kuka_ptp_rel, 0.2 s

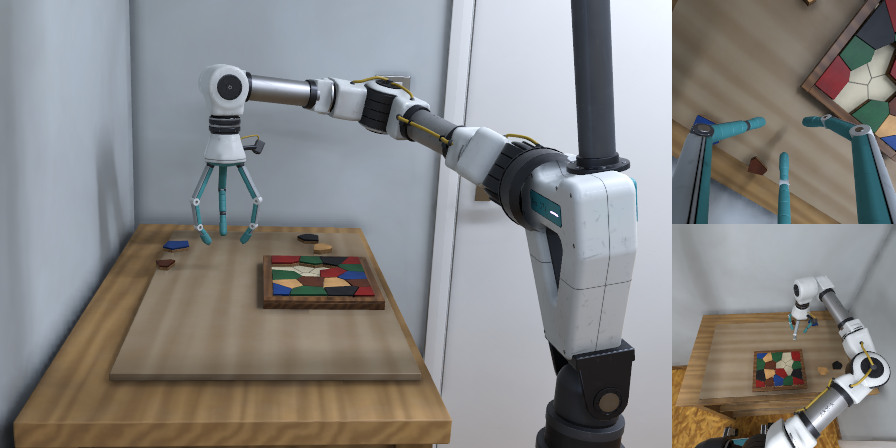R joints 127 61 -110 80 -78 96 101, 596 -390 76, -1 1 -100, -11 99 1, 64, tips 0 -39 199, 33 19 199, -33 19 200. Torso joints 215. Base. Camera 550 1040 476, -12 -96 -25, -99 11 4

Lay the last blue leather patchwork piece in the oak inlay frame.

PTP_REL {A1 -2.64, A2 -3.90, A3 0.47, A4 -13.12, A5 -0.19, A6 0.19, A7 -14.66}
GRIP(64.5)
